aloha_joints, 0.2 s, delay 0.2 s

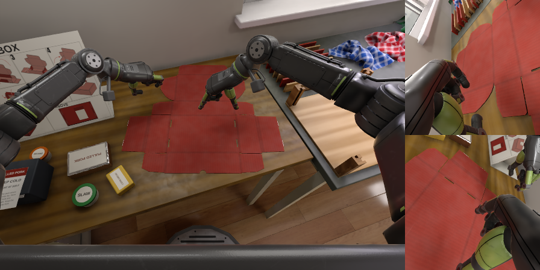R joints 73 28 -80 76 100 -63 -48, 523 -52 912, -1 -3 -100, 4 100 -3, 72, tips 15 -12 123, 16 105 124, 6 43 75, -10 40 66, -21 39 60. L joints 60 40 -63 70 98 -48 -61, 616 191 894, 27 -7 -96, -35 92 -17, 29, tips 16 -16 107, 16 -77 108, 6 -44 74, -10 -41 66, -21 -39 60. Torso joints 452. Base. Head 0 57. Camera 94 1 1408, 54 0 -84, 0 -100 0
[1.043, 0.704, -1.108, 1.214, 1.708, -0.831, -1.070, 0.31, 0.016, -0.016, 0.107, 0.016, -0.077, 0.108, 0.006, -0.044, 0.074, -0.010, -0.041, 0.066, -0.021, -0.039, 0.060, 1.266, 0.488, -1.390, 1.321, 1.748, -1.096, -0.836, 0.75, 0.015, -0.012, 0.123, 0.016, 0.105, 0.124, 0.006, 0.043, 0.075, -0.010, 0.040, 0.066, -0.021, 0.039, 0.060, 0.452, 0.000, 0.000, 0.000, -0.002, 0.999]

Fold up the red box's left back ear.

[0.959, 0.621, -1.105, 1.063, 1.753, -0.773, -1.242, 0.31, 0.016, -0.016, 0.107, 0.016, -0.078, 0.108, 0.006, -0.044, 0.074, -0.010, -0.041, 0.066, -0.021, -0.040, 0.060, 1.189, 0.453, -1.398, 1.247, 1.724, -1.044, -0.908, 0.55, 0.015, 0.005, 0.126, 0.015, 0.087, 0.127, 0.006, 0.043, 0.074, -0.010, 0.041, 0.066, -0.021, 0.039, 0.059, 0.453, 0.000, 0.000, 0.000, -0.002, 0.998]
